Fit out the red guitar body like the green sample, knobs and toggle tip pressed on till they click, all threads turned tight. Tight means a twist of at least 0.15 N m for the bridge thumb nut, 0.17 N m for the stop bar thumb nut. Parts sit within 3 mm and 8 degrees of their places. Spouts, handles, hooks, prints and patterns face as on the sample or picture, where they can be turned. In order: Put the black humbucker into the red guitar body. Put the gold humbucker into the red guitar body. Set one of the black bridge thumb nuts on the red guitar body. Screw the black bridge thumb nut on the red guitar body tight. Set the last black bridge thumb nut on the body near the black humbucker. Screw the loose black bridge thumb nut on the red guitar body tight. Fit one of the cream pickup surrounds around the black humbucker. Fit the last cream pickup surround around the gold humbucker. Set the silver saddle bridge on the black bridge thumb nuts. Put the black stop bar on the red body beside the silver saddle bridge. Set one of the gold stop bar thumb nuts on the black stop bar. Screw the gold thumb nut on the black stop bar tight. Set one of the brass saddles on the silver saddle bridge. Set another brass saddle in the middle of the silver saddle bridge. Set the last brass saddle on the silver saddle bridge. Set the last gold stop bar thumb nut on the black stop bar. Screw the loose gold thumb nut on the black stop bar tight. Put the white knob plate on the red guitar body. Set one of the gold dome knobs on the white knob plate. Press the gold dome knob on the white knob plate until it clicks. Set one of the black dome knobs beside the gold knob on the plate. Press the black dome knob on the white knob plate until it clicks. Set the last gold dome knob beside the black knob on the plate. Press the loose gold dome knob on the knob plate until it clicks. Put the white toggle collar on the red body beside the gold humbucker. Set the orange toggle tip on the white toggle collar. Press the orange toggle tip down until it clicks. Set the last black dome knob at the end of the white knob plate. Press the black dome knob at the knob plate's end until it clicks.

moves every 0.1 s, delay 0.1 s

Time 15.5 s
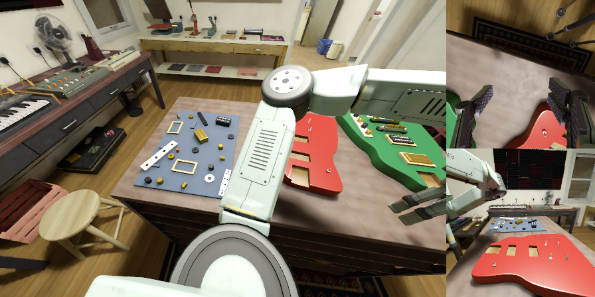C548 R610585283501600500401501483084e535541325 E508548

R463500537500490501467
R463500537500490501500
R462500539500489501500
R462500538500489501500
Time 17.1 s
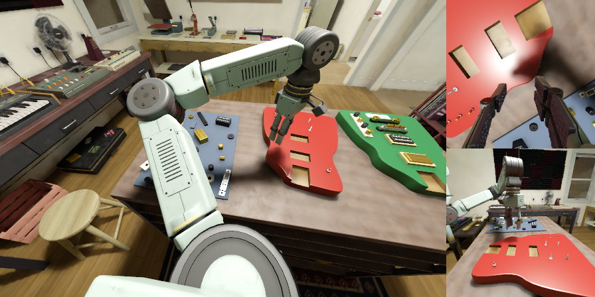C548 R548585346500600499429500430046e465547325 E508548

R463500537501490500500
R463500538501490501500
R463501538500490501500
R462504538500489501500
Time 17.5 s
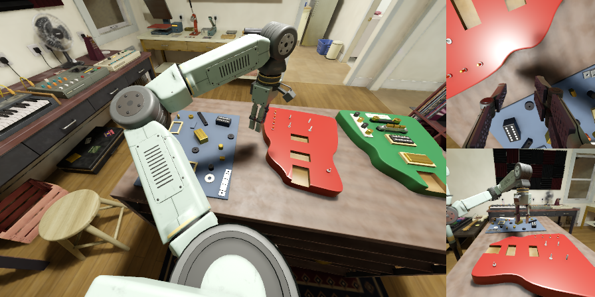C548 R532585362500600500440500420046e457549321 E508548

R464509537501490500500e490494491
R464514537501490500500e491493491
R462517538501489500500
R463519538501489500500
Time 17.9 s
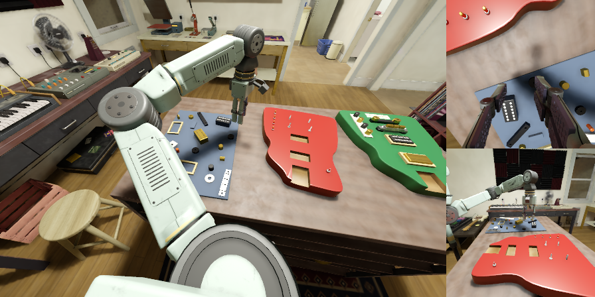C548 R517589378500600499452500412046e453549318 E508548

R464515537501490500500
R469509533501491501500
R479504522500494501500
R489501512501497500500
